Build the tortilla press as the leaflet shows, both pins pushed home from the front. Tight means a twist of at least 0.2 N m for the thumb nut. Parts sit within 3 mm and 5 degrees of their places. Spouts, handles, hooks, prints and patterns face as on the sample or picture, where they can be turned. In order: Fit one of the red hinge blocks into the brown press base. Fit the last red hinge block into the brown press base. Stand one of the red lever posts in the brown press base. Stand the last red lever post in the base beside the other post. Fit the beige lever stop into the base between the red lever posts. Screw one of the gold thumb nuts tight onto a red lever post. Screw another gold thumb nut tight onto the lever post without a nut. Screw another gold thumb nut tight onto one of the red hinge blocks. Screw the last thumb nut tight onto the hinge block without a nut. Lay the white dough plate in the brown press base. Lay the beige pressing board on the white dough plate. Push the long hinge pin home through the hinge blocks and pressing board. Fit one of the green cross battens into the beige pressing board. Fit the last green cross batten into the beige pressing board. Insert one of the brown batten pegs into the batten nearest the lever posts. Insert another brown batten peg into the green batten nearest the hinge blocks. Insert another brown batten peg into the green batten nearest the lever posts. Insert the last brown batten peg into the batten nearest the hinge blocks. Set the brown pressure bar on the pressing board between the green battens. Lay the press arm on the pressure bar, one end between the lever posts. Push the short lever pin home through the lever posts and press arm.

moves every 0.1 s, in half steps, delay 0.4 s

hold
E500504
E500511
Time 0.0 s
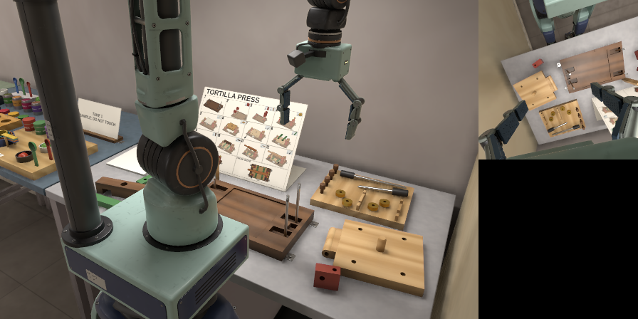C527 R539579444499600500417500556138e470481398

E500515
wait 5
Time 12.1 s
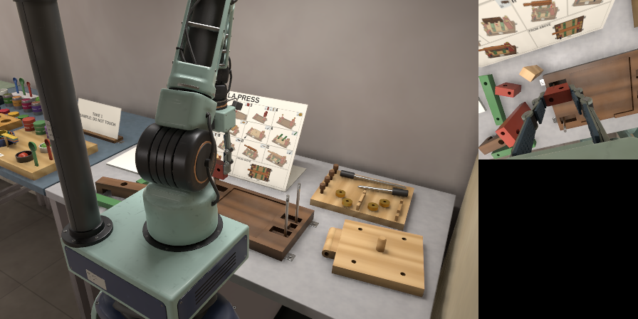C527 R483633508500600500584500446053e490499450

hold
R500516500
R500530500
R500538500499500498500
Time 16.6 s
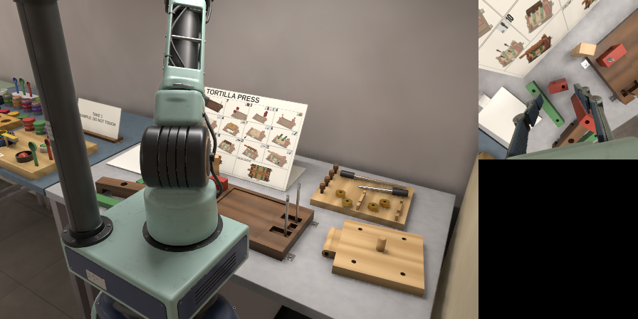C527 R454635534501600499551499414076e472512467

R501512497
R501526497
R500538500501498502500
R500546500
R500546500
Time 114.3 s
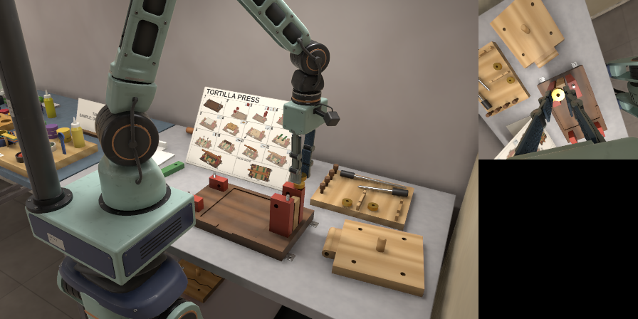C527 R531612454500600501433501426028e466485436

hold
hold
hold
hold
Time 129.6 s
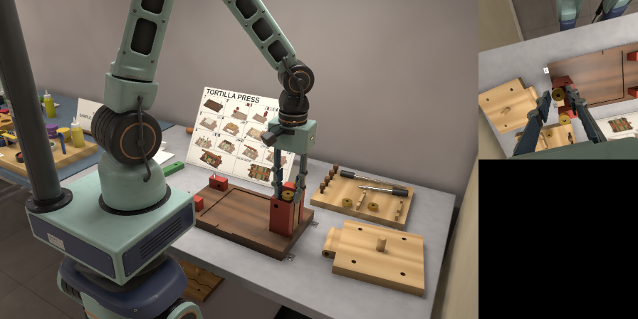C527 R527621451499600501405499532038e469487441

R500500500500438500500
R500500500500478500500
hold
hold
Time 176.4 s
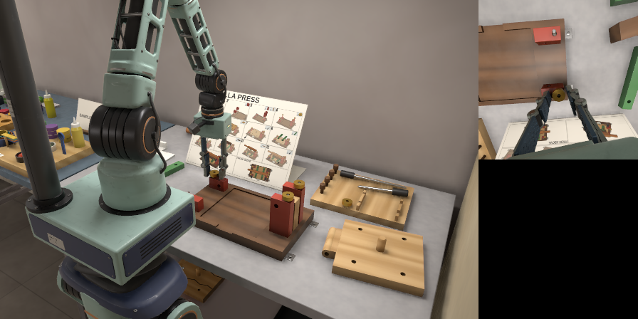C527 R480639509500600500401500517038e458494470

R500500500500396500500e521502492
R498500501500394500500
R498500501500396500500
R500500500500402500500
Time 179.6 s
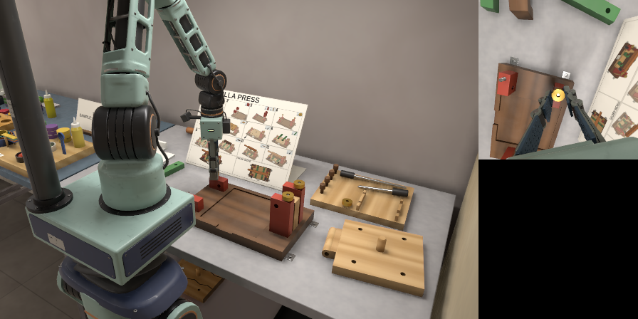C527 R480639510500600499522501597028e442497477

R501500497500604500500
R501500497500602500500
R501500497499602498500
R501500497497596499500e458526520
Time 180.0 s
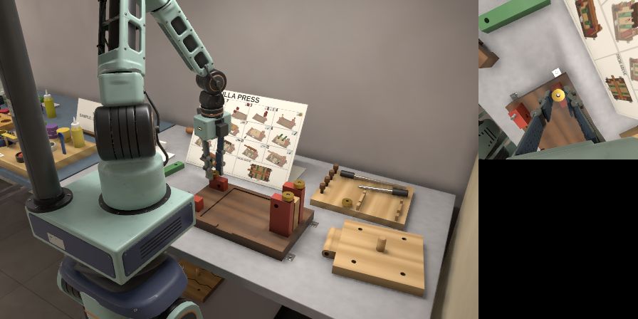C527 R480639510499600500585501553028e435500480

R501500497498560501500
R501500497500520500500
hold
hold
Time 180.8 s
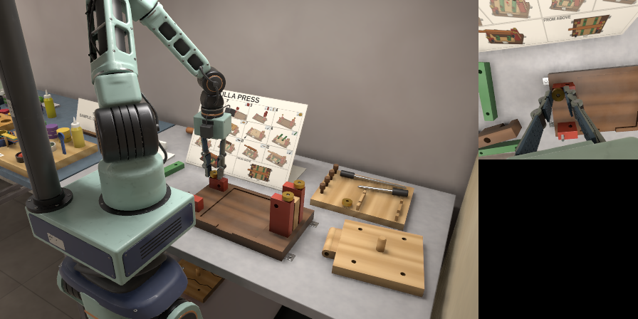C527 R480639510499600500592500461028e426505484

R500500500500394500500
R500500500500392500500
R500500500500392500500
R500500500500394500500
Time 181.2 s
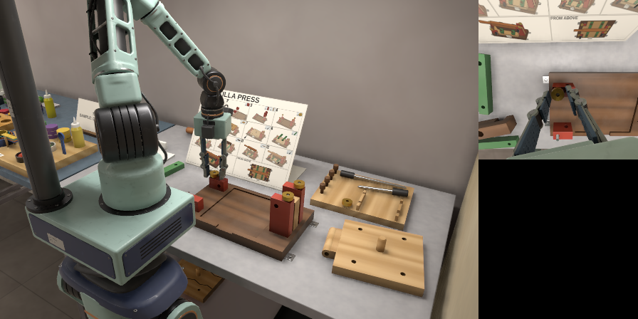C527 R480639509500600500599500488038e430502482

R500500500500394500500e529488486
R500500500500394500500
R500500500500392500500
R500500500500392500500
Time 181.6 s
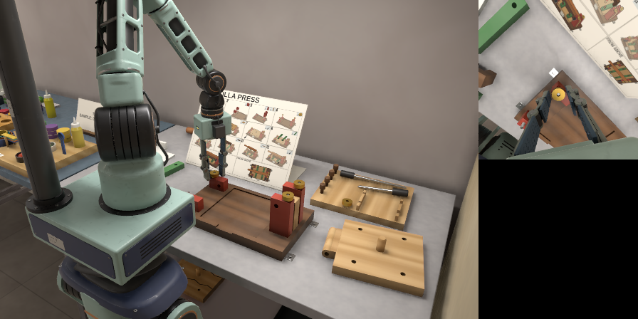C527 R480639509500600500570501572038e439498479

R500498500500392500500
R500500500500394500500
R500500500500394500500
R500500500500394500500
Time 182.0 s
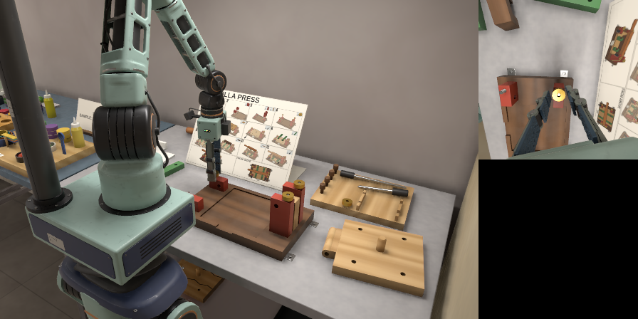C527 R480639509500600500505500600038e445496475

R500500500500394500500
R500500500500394500500
R500500500500394500500
R500500500500392500500
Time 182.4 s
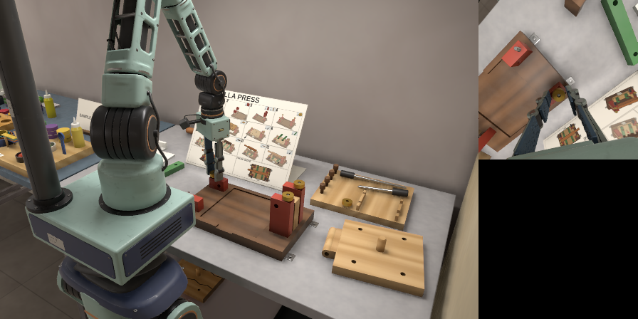C527 R480639509500600500430500572038e453494472

R500500500500392500500
R500500500500394500500e523500492
R500500500500394500500
R500500500500394500500
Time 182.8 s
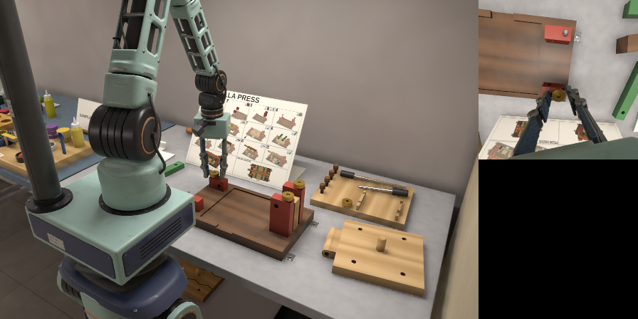C527 R480639509500600500400500499038e459494469

R500500500500394500500
R500500500500392500500
R500500500500392500500
R500500500500400500500
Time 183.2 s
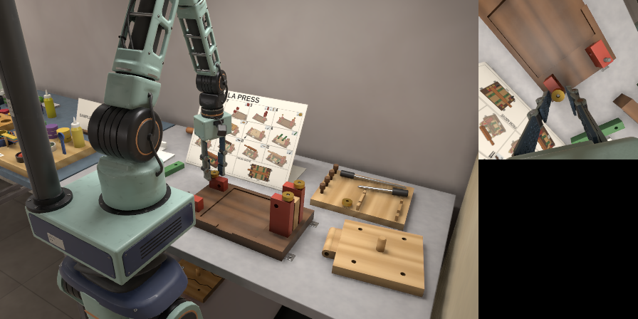C527 R480639509500600500432500426038e465494467

R500500500500438500500
hold
R500500500500498500500
hold
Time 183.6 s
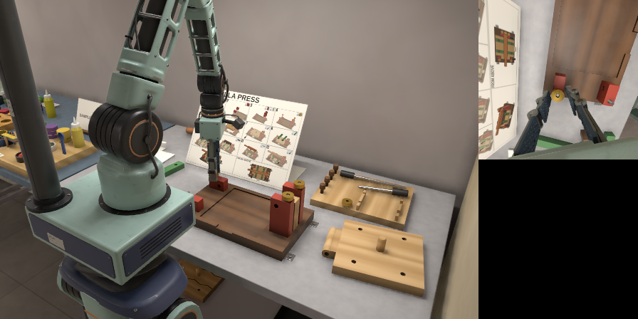C527 R480639509500600499516499401038e471495464

R500500500500502500481
R498500501500504500500
R498500501500514500500
R501500497500550500500
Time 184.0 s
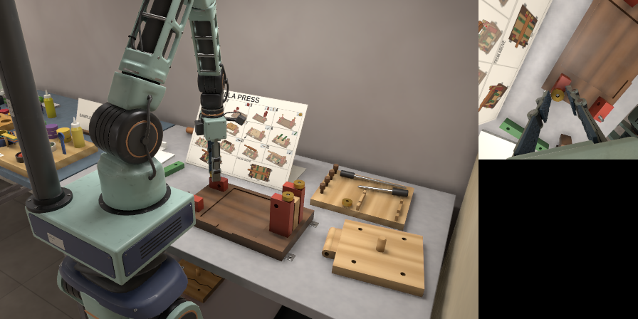C527 R480639509500600499525499403038e472495464

R501500497500588500500
R501500497498604501500
R501500497500606500500e466498514
R501500497500608500500
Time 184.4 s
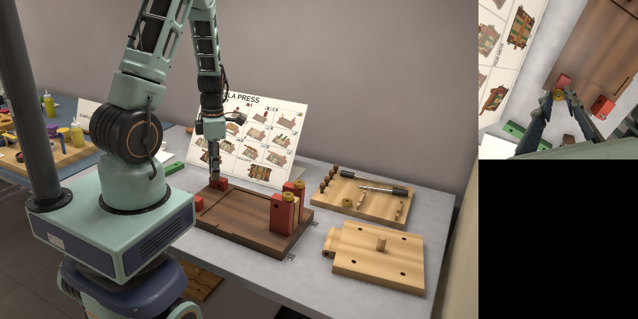C527 R480639509500600500508500400027e471495465

R501500497498608501500
R501500497498606501500
R501500497498606501500
R501500497498606501500
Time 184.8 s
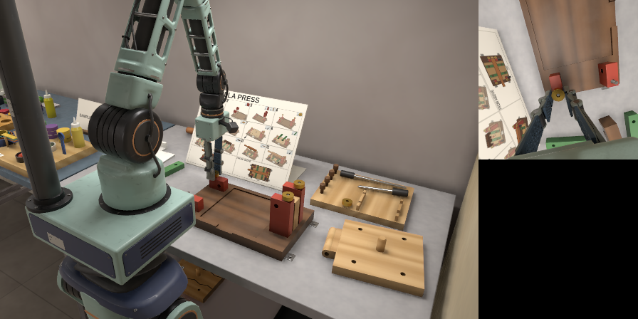C527 R480639510500600500434500425027e464494467

R501500497498606501500
R501500497500608500500
R501500497500608500500
R501500497500606500500
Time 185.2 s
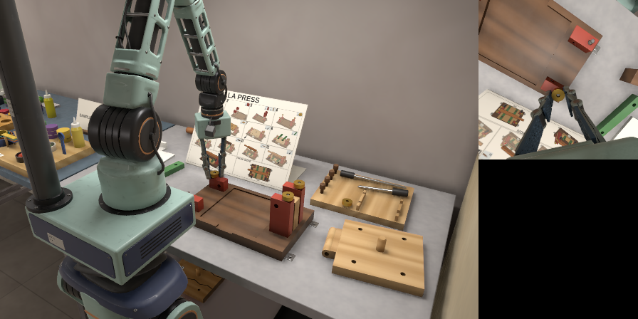C527 R480639510500600500400500496027e458494470

R501500497500606500500
R501500497500608500500e465508515
R501500497500608500500
R501500497500608500500
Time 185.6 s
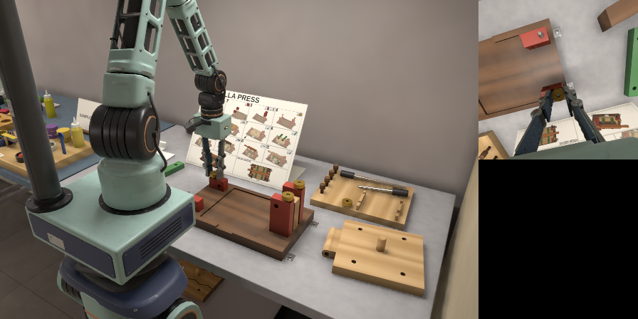C527 R480639510500600500435501576027e452495473

R501500497500600500500
R501500497500576500500
R501500497500548500500
R501500497500528500500
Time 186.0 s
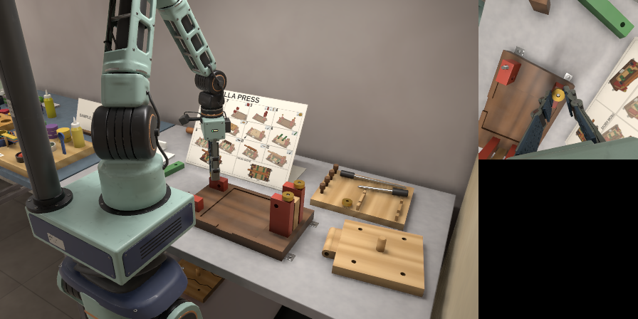C527 R480639510500600499501501600027e445496476

R501500497500516500500
R501500497500510500500
R501500497500510500500
R501500497500510500500
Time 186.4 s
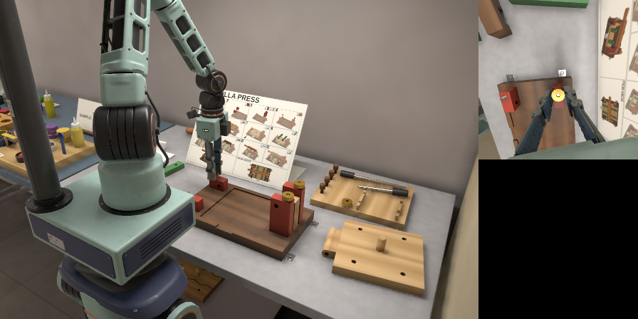C527 R480639510500600499543501590027e441497478

R501500497500512500500
R501500497500520500500
R501500497500528500500
R501500497500532500500
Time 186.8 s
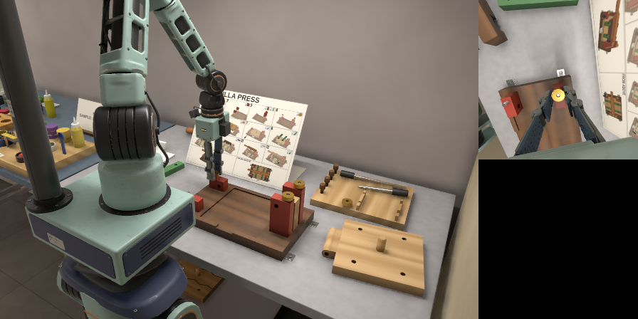C527 R480640510500600499550501587027e440498478

R501500497500534500500
R501500497500534500500
R501500497500532500500
R500500500500492500500
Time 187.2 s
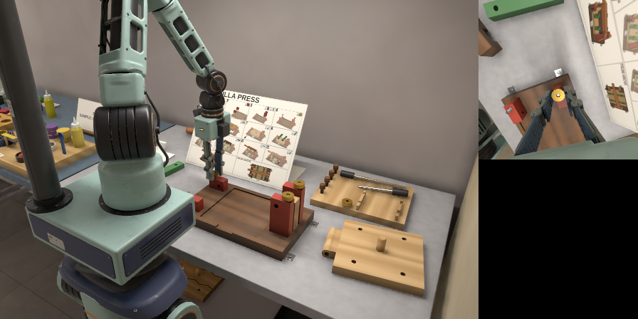C527 R480640510500600499566501575027e439498479

hold
hold
hold
hold
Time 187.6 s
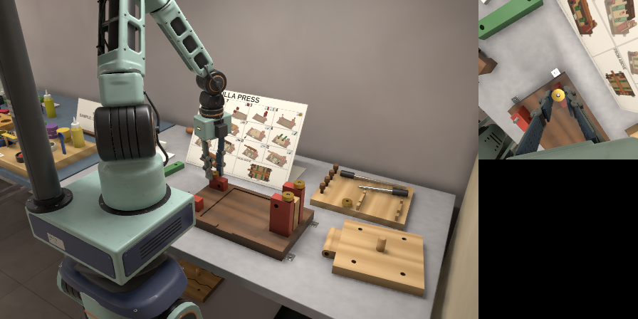C527 R480639510500600499575501566027e438499479

R500500500500508500500
R500500500500518500500
R500500500500518500500
hold
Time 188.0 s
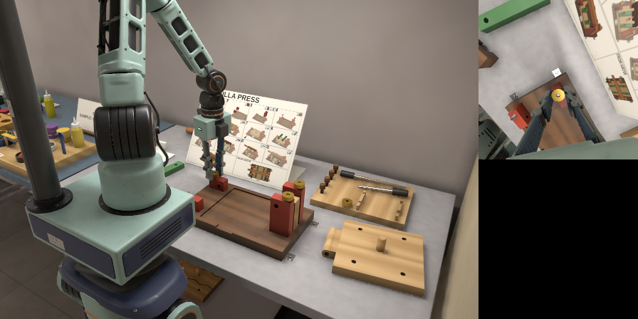C527 R480639510500600499573501569027e438499479

hold
R500500500500502500523
hold
hold
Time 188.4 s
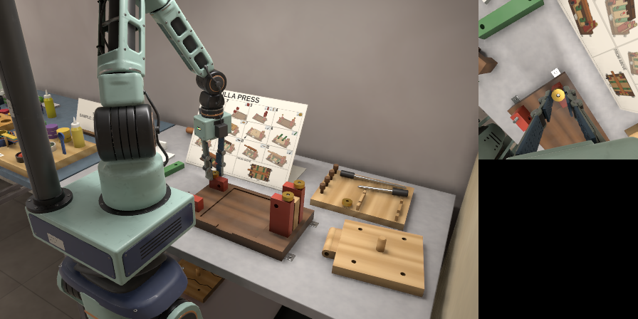C527 R480639510500600499578501562027e437499480

hold
hold
hold
hold
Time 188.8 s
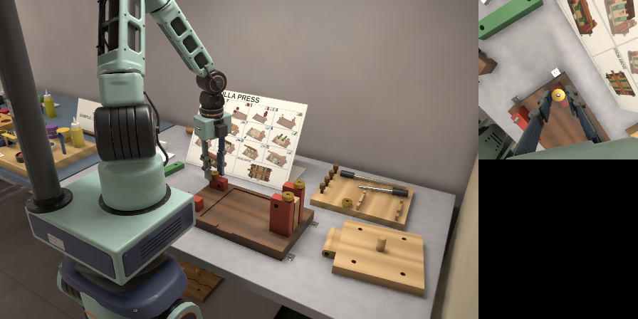C527 R480639510500600499579501562046e437499480

hold
R500488500
R503476498
R520466490500498500500
R537462484
R550464478
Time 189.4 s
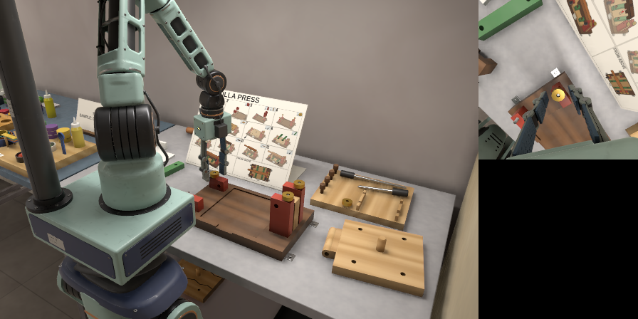C527 R480639510500600499579501562051e437498479

R552470477
R540478481
R527486487
R513494494
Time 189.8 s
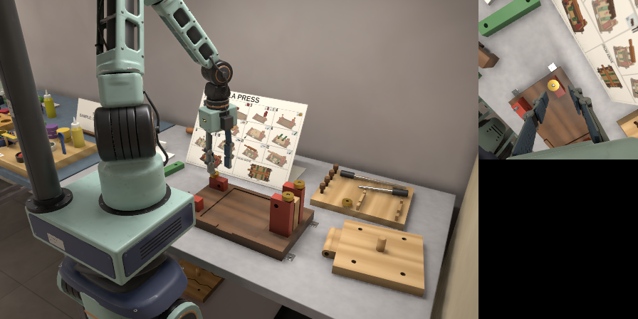C527 R488630506499600500578501563051e439495473

hold
hold
R500500500
hold
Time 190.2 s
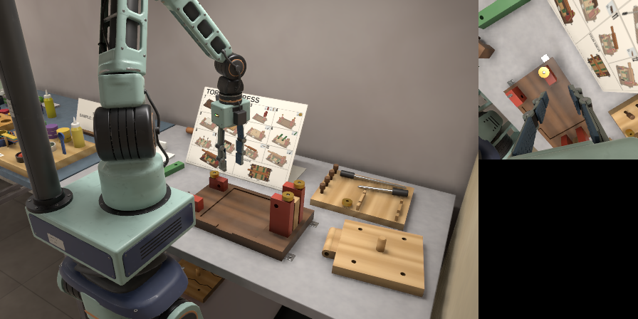C527 R493627503499600500578501563051e442494472

B497504500
B492512501
B487520501
B483526502
B480530502
B480530502
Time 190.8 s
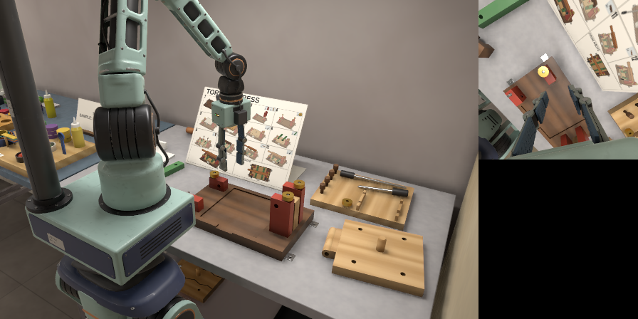C527 R492627503499600499578501563051e439494472

B482528501
B485522501
B490515501
hold
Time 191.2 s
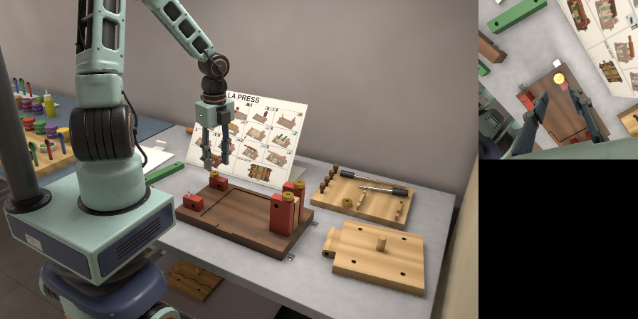C527 R477627503499600499578501563051e424494471

hold
hold
hold
hold
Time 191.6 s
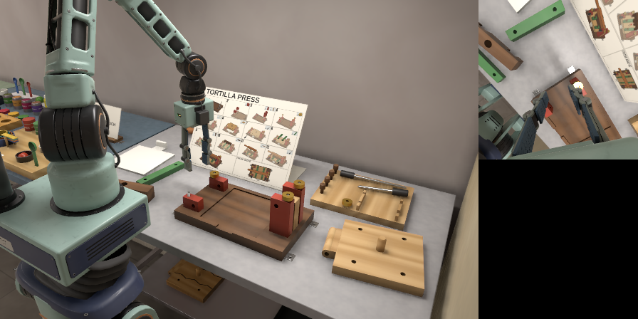C527 R466627503500600499577501563051e415494471

hold
hold
R517502497500496500500
R536502494500492500500
